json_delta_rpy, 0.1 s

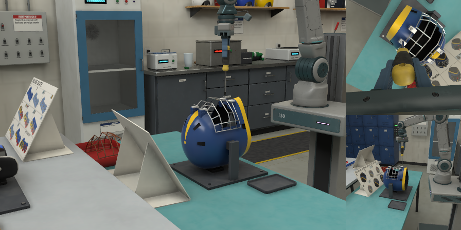R 448 -156 1224, 0 0 -100, 85 53 0, 31. Base. Camera 1641 933 1331, -63 -75 -22, -77 64 -1

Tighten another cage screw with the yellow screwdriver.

{"arm": {"position": {"x": -0.7, "y": -1.6, "z": 0.6}, "rotation": {"roll": 0.2, "pitch": -0.4, "yaw": 2.2}, "grip": 0.20}}
